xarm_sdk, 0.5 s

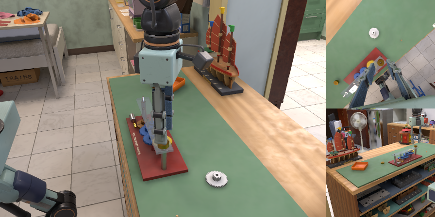R 494 -227 138, 0 0 -100, -49 -87 0, 42. Base. Camera 378 -682 465, 21 83 -51, 97 -26 -2
arm.set_servo_cartesian([493.8, -227.5, 138.4, -179.8, 0.2, -29.4])
arm.set_gripper_position(260)
base.move(0.0, 0.0, 0.0)

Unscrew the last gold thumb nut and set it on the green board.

arm.set_servo_cartesian([492.9, -229.1, 113.6, -180.2, 0.2, -26.5])
base.move(-0.1, 0.0, 0.0)
